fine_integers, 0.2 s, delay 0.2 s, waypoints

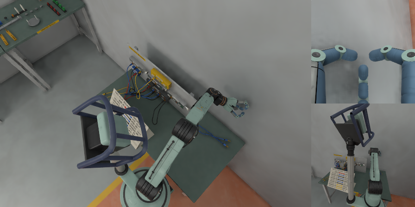R 714 -102 1169, 47 -82 -33, -45 10 -89, 23, tips 0 -19 133, 17 10 132, -17 10 133. Base. Camera 1 -66 2278, 28 32 -90, 72 -69 -2
71416,-10230,116855,-10470,22521,-17615,2335,0,-1937,13286,1696,997,13221,-1713,1029,13259,0,0,0

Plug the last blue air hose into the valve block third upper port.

70764,-10902,112474,-9524,23780,-16800,2311,0,-1902,13294,1760,1053,13239,-1693,995,13289,1,-6,1
